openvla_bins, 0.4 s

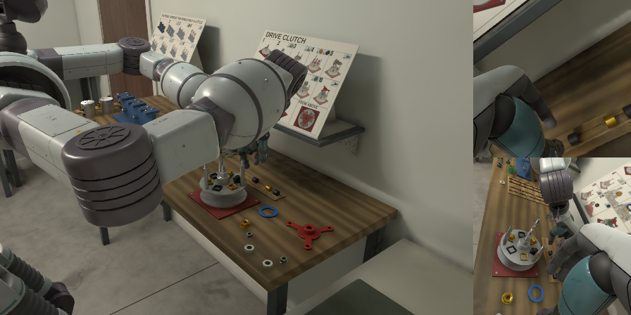R 61 -22 1049, 0 91 43, -13 -42 90, 54, tips 22 21 153, 34 95 155, 9 95 154. L 52 15 1415, 3 89 46, -76 32 -56, 8, tips 21 -38 153, 23 -79 155, 8 -54 93. Base. Camera 702, 0 -91 -42

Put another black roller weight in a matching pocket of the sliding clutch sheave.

128 128 128 128 128 128 117 128 128 128 128 128 128 128 128 128 139 160 142 129 129 129 19 128 128 128 128 128 128 128 128 128 128 128 128
